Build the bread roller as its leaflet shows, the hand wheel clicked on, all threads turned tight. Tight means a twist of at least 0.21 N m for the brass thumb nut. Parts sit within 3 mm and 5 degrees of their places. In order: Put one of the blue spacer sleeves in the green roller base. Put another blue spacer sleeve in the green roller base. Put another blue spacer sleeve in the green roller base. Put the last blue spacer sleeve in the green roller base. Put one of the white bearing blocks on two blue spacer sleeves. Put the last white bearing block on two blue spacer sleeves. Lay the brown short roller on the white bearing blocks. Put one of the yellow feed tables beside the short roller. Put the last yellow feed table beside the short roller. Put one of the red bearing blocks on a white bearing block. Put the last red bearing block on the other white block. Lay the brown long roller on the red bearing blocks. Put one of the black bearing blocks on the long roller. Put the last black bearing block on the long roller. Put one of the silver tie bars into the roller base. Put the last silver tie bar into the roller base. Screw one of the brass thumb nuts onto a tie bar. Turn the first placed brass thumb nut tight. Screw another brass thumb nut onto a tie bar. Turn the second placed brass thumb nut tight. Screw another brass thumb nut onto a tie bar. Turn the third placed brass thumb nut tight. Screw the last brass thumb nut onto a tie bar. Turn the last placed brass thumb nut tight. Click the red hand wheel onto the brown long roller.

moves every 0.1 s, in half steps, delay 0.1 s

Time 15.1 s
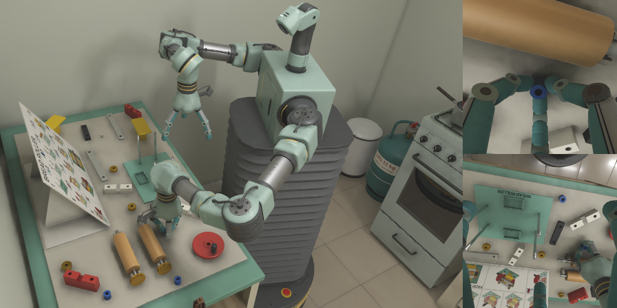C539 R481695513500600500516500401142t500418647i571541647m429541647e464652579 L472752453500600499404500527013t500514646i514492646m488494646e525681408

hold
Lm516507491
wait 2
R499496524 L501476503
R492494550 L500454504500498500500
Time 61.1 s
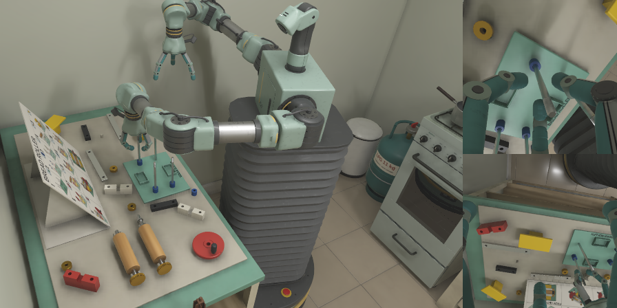C539 R462689598500600500516500401142t500418647i571541647m429541647e492649658 L437725531501598517500483598032t500524647i521488646m479488646e482661466

L560420463497506501500e517452450
L587446448493510501500e523470429
L602464438493512501500e530476421
L606476433493512501500e533480418
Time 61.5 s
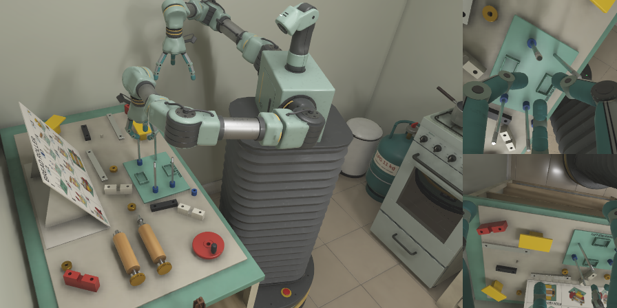C539 R462689598500600500516500401142t500418647i571541647m429541647e492649658 L450711523500599514506486599032t500524647i521488646m479488646e486653454

L609488433493512501500
L611492434491512500500
L610498435491512500500
L607510436491512500500
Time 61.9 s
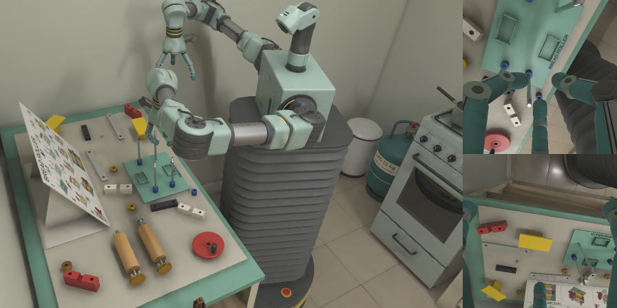C539 R462689598500600500516500401142t500418647i571541647m429541647e492649658 L467709513500599510512490599032t500524647i521488646m479488646e493650440

L602528438491512500500
L589554445491514500500
L569584457491514500500
L551602470491512500500
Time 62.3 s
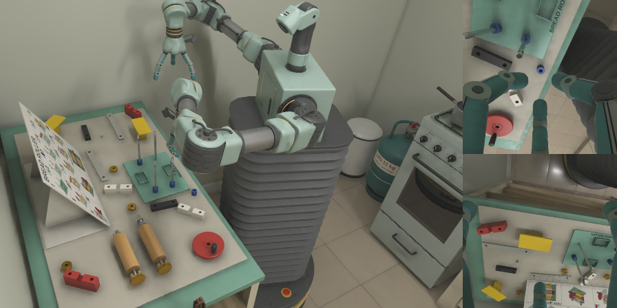C539 R462689598500600500516500401142t500418647i571541647m429541647e492649659 L486718502500600504521496598032t500524647i521488646m479488646e499654430

L537608481492510498500
L525596486494508499500
L515576492
L509550496
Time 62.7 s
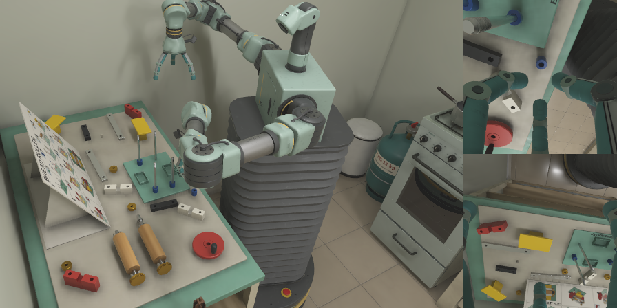C539 R462689598500600500516500401142t500418647i571541647m429541647e492649658 L490736499501600500526500597032t500524647i521488646m479488646e498664430

L504526500
hold
hold
hold
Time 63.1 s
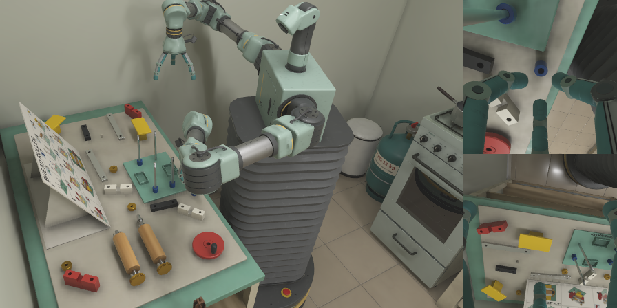C539 R462689598500600500516500401142t500418647i571541647m429541647e492649658 L491739499500600500526500596032t500524647i521488646m479488646e498666430

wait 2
L503514499
L502530501
L502548501
L501552503
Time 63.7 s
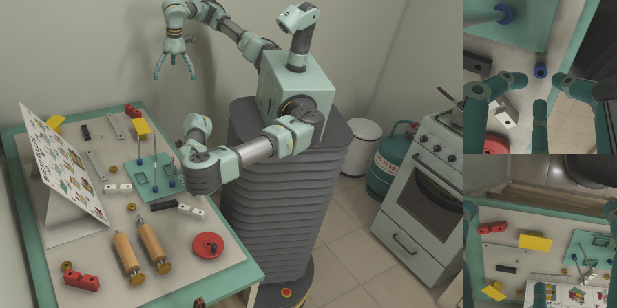C539 R462689598500600500516500401142t500418647i571541647m429541647e492649658 L491744499500600500526500597032t500524647i521488646m479488646e498670431

L502546501
L504536500
L503520499
hold
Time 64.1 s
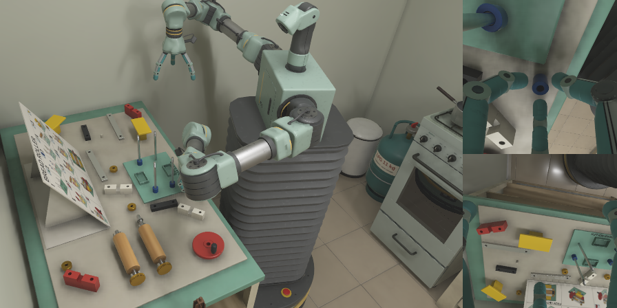C539 R462689598500600500516500401142t500418647i571541647m429541647e492649658 L491751499501600500526500597032t500524647i521488646m479488646e498675432

hold
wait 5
L502498501
hold
hold
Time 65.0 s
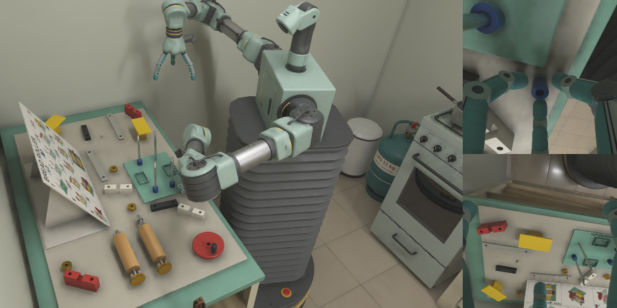C539 R462689598500600500516500401142t500418647i571541647m429541647e492649658 L491752500500600500526500597032t500524647i521488646m479488646e497675432

hold
Lt500496500i497502500m503501500
Lt500495500i496502500m504502500
Lt500495500i496502500
Lt500495500i496502500m504502500
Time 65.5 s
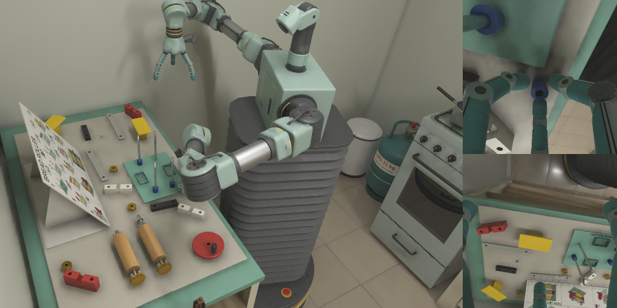C539 R462689598500600500516500401142t500418647i571541647m429541647e492649658 L491752500500600500526500597023t500519647i517490646m483490646e497675432

Lt500495500i496503500m503502500
Lt500495500i496503500m504502500
Lt500495500i496503500m504502500
Lt500498499i497502499m502501499
Lt500494496i491505495m508505495
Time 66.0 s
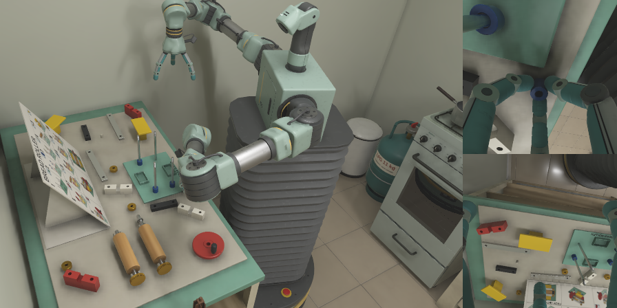C539 R462689598500600500516500401142t500418647i571541647m429541647e492649658 L491752500500600500526500596016t500514647i514492647m485491647e497675432

Lt500489494i485508491m514509492
Lt500488494i484509490m516509491
hold
hold
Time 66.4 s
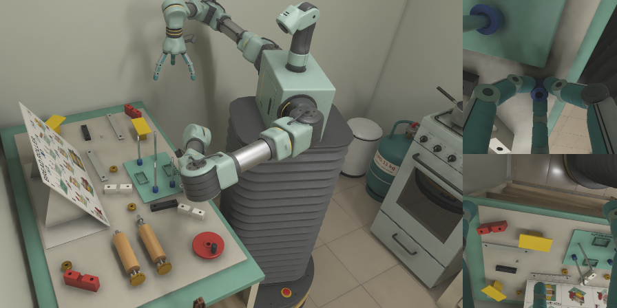C539 R462689598500600500516500401142t500418647i571541647m429541647e492649658 L491752500500600500526500596013t500513646i512493646m486492646e497675432

L501476498i486508492
L501454498
L501432498
L503426499
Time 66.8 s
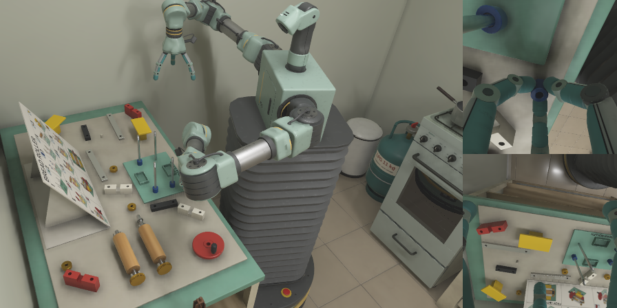C539 R462689598500600500516500401142t500418647i571541647m429541647e492649658 L490747500500600500526500596013t500513646i512493646m486492646e497671432

L503422499
L503420499
L503420499
L503420499
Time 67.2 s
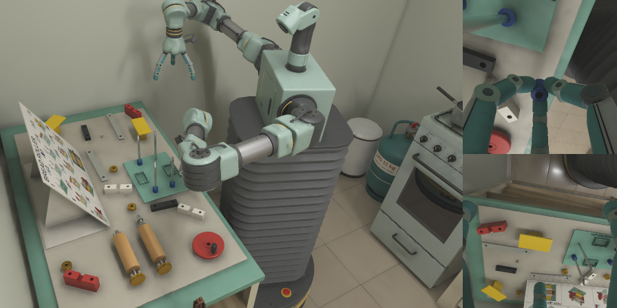C539 R462689598500600500516500401142t500418647i571541647m429541647e492649658 L490732500500600500526500596013t500513646i512493646m486492646e498661431

L497414505500504500500
L487408516500506500500
L464418540500514500500
L443436563500522500500
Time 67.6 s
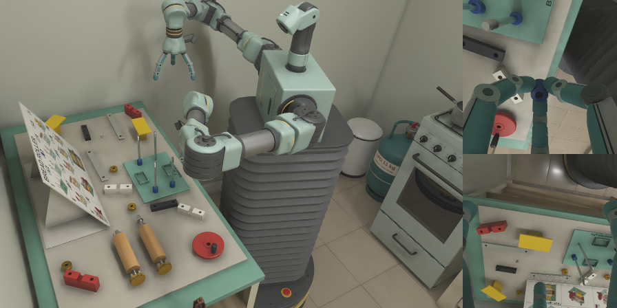C539 R462689598500600500516500401142t500418647i571541647m429541647e492649658 L488716502500600500530500595013t500513646i512493646m486492646e497650433

L426458579500530500500
L419472587500532500500
L416482589502532501500
L416484589502532501500
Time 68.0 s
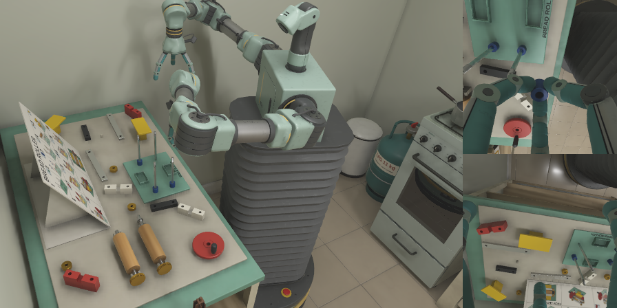C539 R462689598500600500516500401142t500418647i571541647m429541647e492649658 L475711515501600500545500589013t500513646i512493646m486492646e490645449

L417484587502534501500
L417484587501534503500
L420488585501532503500
L429494576501528503500
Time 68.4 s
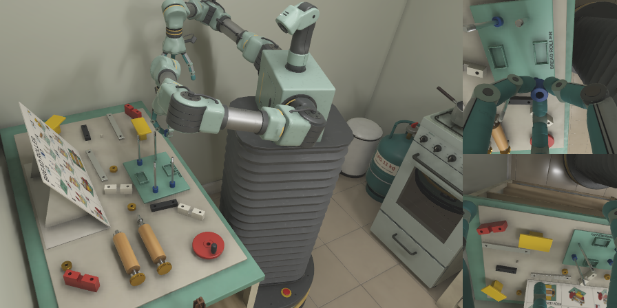C539 R462689598500600500516500401142t500418647i571541647m429541647e492649658 L460708532501600500563500578013t500513646i512493646m486492646e484643468

L453512552502520501500
L476526526
L493526505
hold
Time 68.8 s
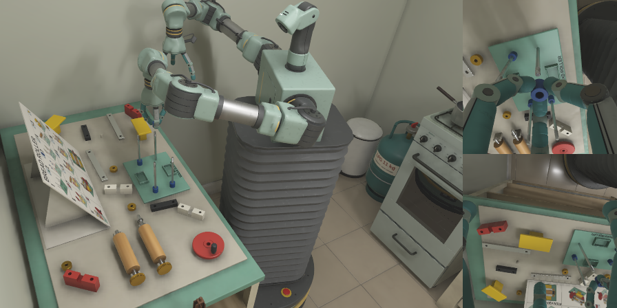C539 R462689598500600500516500401142t500418647i571541647m429541647e492649658 L451711541501600500571499570013t500513646i512493646m486492646e482645477

Li486507492m516509491
hold
hold
hold
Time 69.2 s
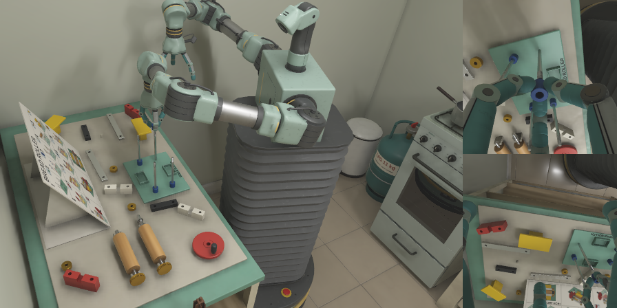C539 R462689598500600500516500401142t500418647i571541647m429541647e492649658 L451712541500600501571499571013t500513646i512493646m486492646e482645477

L504502500498500499500
L504506500496500498500
L504510500
L504510502496500498500
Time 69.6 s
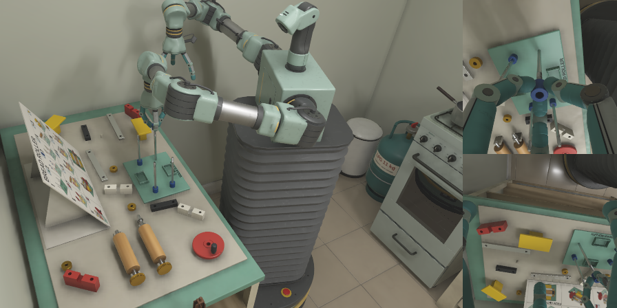C539 R462689598500600500516500401142t500418647i571541647m429541647e492649658 L451713541501600499571500571013t500513646i512493646m486492646e482646478

L502510501
L503510499
L502510496
L504510497
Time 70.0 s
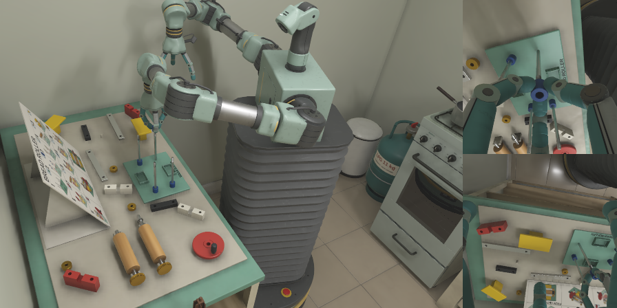C539 R462689598500600500516500401142t500418647i571541647m429541647e492649658 L451716541502600498571500571013t500513646i512493646m486492646e482647480

L504512497
L503510499e496522503
L503510499e496522503
L503510499e497520501
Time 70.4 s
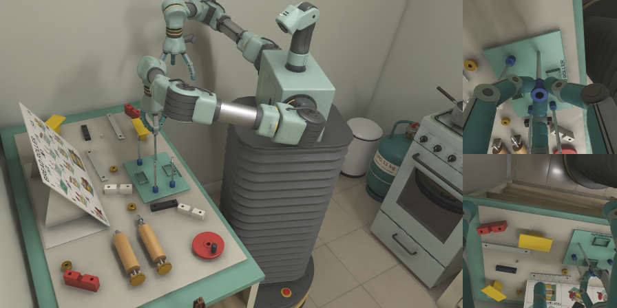C539 R462689598500600500516500401142t500418647i571541647m429541647e492649658 L451718541502600498571500571013t500513646i512493646m486492646e481650479

L504510497e498510504
L504510497
L504510497
L503510499
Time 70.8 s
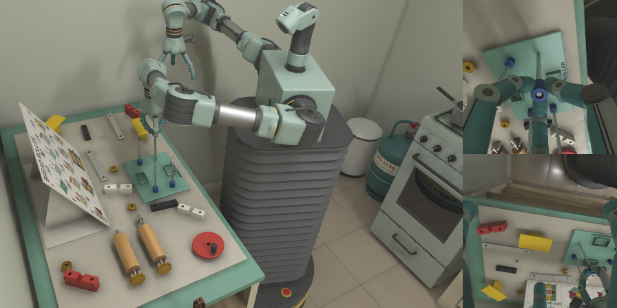C539 R462689598500600500516500401142t500418647i571541647m429541647e492649658 L451720541502600498571500571013t500513646i512493646m486492646e481651479

hold
hold
hold
hold
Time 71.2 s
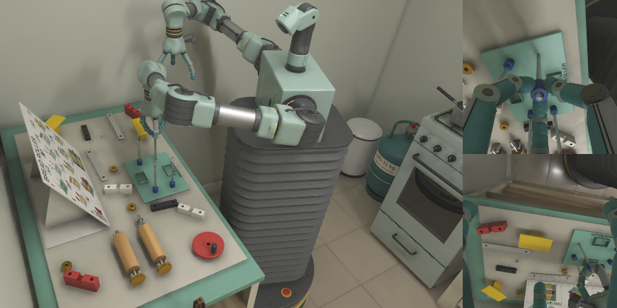C539 R462689598500600500516500401142t500418647i571541647m429541647e492649658 L451722541502600498571500571013t500513646i512493646m486492646e481652479

L504514497
L504532497
L504548497
L503554499
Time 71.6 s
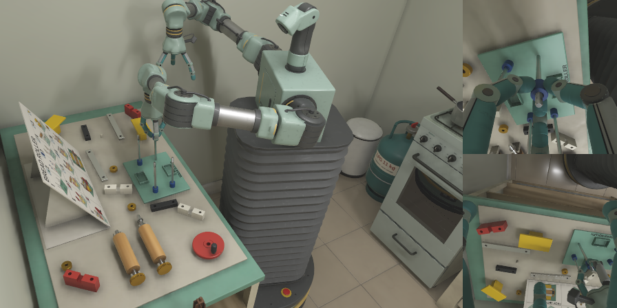C539 R462689598500600500516500401142t500418647i571541647m429541647e492649658 L451728541502600498571500571013t500513646i512493646m486492646e480655479

L503558499
L503558499
L503550499t499489495i486506493m516510490
L503538499
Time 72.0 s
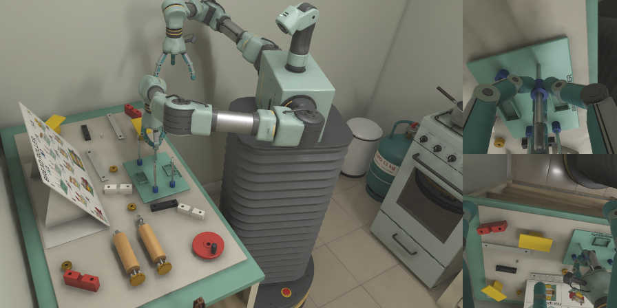C539 R462689598500600500516500401142t500418647i571541647m429541647e492649658 L451738541502600498571500571013t500513646i512492646m486492646e480662480

L504522497
hold
Lt499491495i489506494m514508492
Lt499493497i492505496m512506494
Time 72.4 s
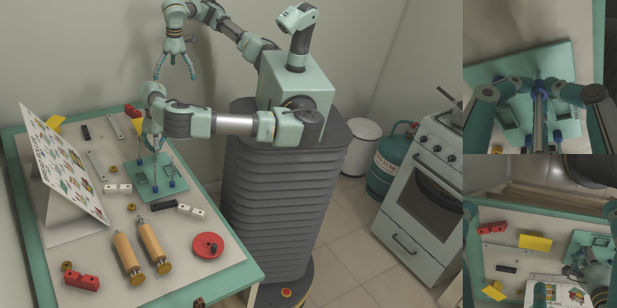C539 R462689598500600500516500401142t500418647i571541647m429541647e492649658 L451740541502600498571500571013t500513646i512492646m486492646e480664480

Lt499493496m513507493
Lt499495497i494503497m510505495
Lt500498499i497501499m503502499
Lt500501500i500499500m499500500
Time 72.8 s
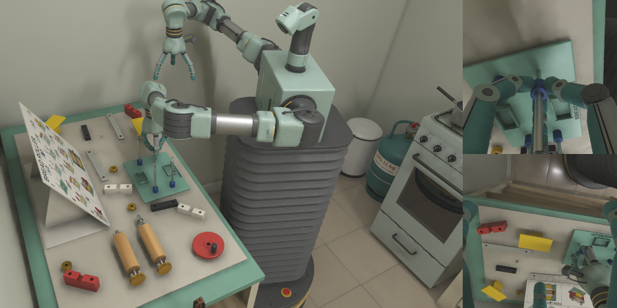C539 R462689598500600500516500401142t500418647i571541647m429541647e492649658 L451740541502600498571500571015t500514646i513492646m486492646e480664480

L503496499t500502500i501499500m498499500
Lt500503500i502498500m497499500
Lt500504500i503498500m497498500
Lt500512500i510494500m490494500
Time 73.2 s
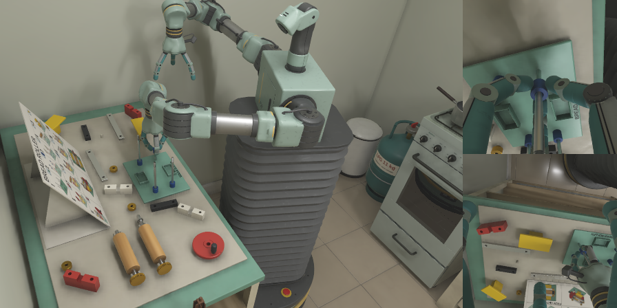C539 R462689598500600500516500401142t500418647i571541647m429541647e492649658 L451740541502600498571500571023t500518646i516490647m482490646e480664480

Lt500517500i515492500m486492500
Lm490494500
Lt500508500
Lm498499500
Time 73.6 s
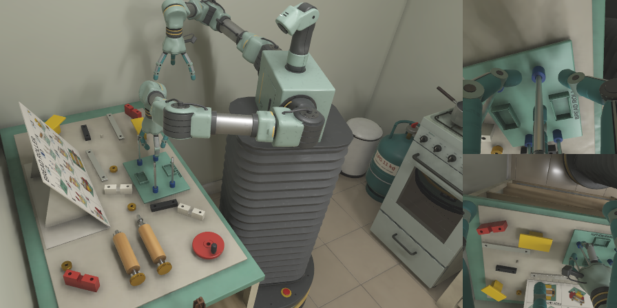C539 R462689598500600500516500401142t500418647i571541647m429541647e492649658 L451740541502600498571500571053t500535646i530482647m470483646e480664480

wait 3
L503494499
L503472499
L503446499
L502418496
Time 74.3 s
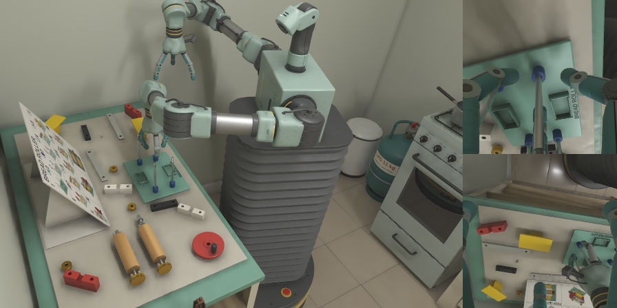C539 R462689598500600500516500401142t500418647i571541647m429541647e492649658 L451738541502600498571500571054t500535646i530482647m470483646e480661480

L505400496
L509390487500498500500
L519390472501496498500
L535414437500490500500e517450432
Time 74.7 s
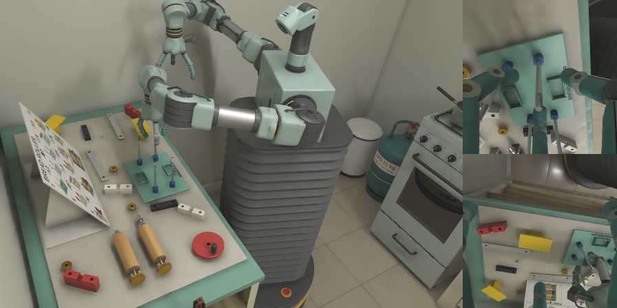C539 R462689598500600500516500401142t500418647i571541647m429541647e492649658 L452718539502600498570500571054t500535646i530482647m470483646e482649477

L552442408500486500500
L563468386500482500500
L566478381500480500500
L568484382500480500500
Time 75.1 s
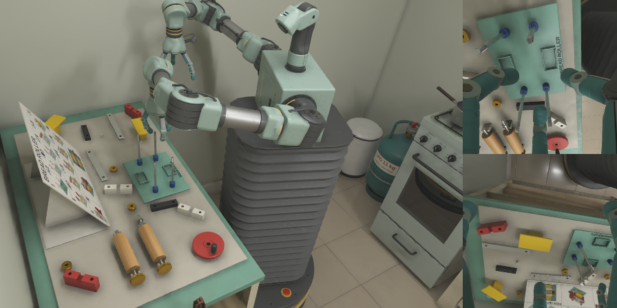C539 R462689598500600500516500401142t500418647i571541647m429541647e492649658 L462710521501600499563500578054t500535646i530482647m470483646e487644457

L569490385500480500500
L569504385500480500500
L566518385500480500500
L561540390500480500500
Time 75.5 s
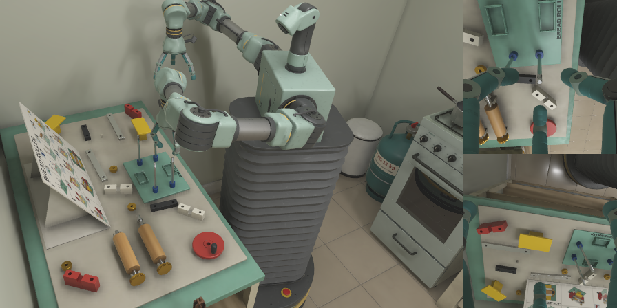C539 R462689598500600500516500401142t500418647i571541647m429541647e492649658 L472710503501600499554500584054t500535646i530482647m470483646e498644435

L559560395500480500500
L555576402500480500500
L554582409500480500500
L549586417500482500500
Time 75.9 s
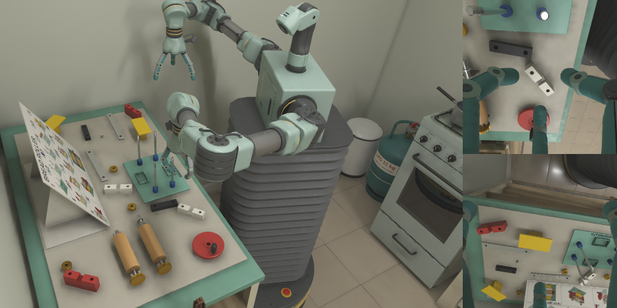C539 R462689598500600500516500401142t500418647i571541647m429541647e492649658 L482721485500600500543500590054t500535646i530482647m470483646e510653419

L544584428500484500500
L529574452500490500500
L515560476
L505536494500498500500
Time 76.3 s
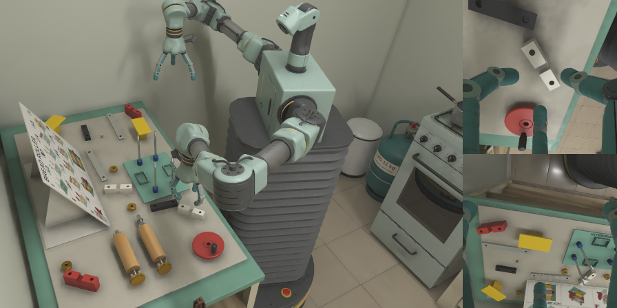C539 R462689598500600500516500401142t500418647i571541647m429541647e492649658 L489737473501600500535500594054t500535646i530482647m470483646e518662411

hold
hold
L503498499
hold
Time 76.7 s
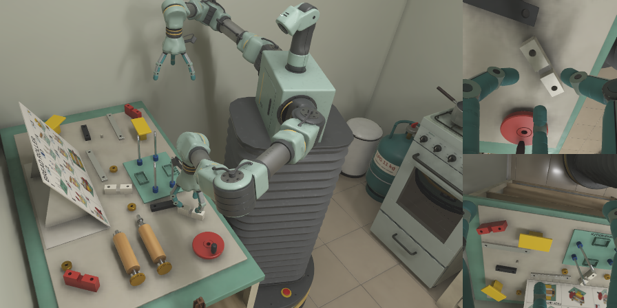C539 R462689598500600500516500401142t500418647i571541647m429541647e492649658 L489739473501600500534500594054t500535646i530482647m470483646e518663411

L503500499
L502514501
L503532504499500502500
L504548505
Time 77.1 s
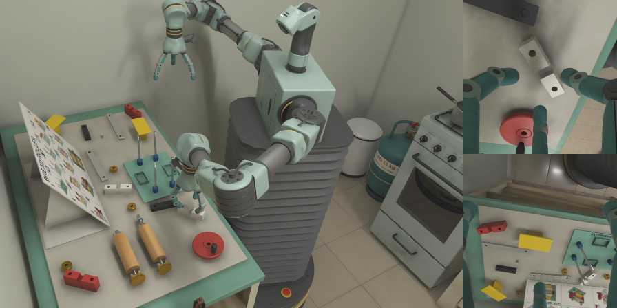C539 R462689598500600500516500401142t500418647i571541647m429541647e492649658 L489743473500600500534500594054t500535646i530482647m470483646e518665411

L503552504
L503546504
L502536501
L502522501
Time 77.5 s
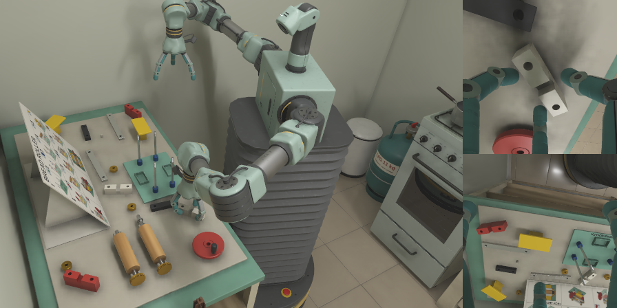C539 R462689598500600500516500401142t500418647i571541647m429541647e492649658 L489751474500600500534500594054t500535646i530482647m470483646e516670412

hold
hold
hold
Lt500491500i494504500m506503500
Lt500492502i495503502m505503502
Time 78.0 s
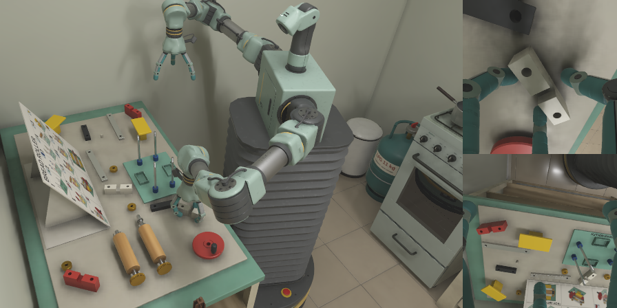C539 R462689598500600500516500401142t500418647i571541647m429541647e492649658 L489752474500600500534500594047t500530647i528484647m472484647e516671413

Lt500492501i495503501m505503501
Lt500490499i494504500m506503500
Lt500492499i492505499m508504499
Li492504499m507504499
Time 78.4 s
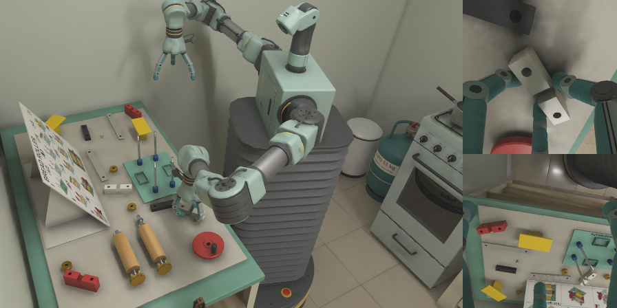C539 R462689598500600500516500401142t500418647i571541647m429541647e492649658 L489752474500600500534500594033t500522647i522487648m478487648e516671413

Lt500494499i492505499m507505499
Lt500492498i492506498m507506499
Lt500489497i492508497m507507498
Lt500487495i491510495m508509496
